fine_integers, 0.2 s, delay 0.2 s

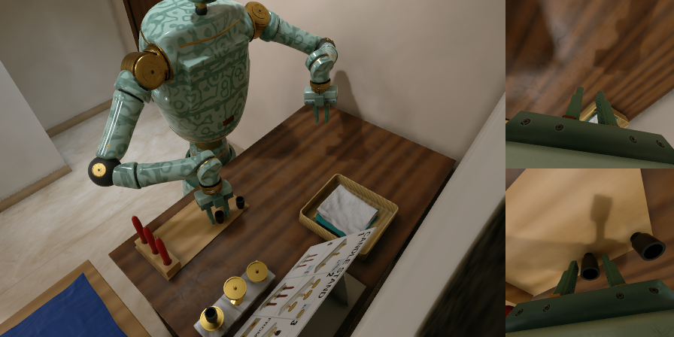R 387 -284 33, 20 -6 -98, 30 95 0, 44. L 438 206 179, 19 1 -98, 87 46 18, 24. Base. Camera 897 -651 897, -48 50 -72, 74 67 -2
38671,-28430,3256,4521,28962,-462,4398,43773,20561,17928,15449,25410,1609,2428,0,0,0

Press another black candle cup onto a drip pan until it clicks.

38652,-28457,3230,4527,28951,-456,398,43768,20560,17928,15449,25410,1609,2428,3,0,0
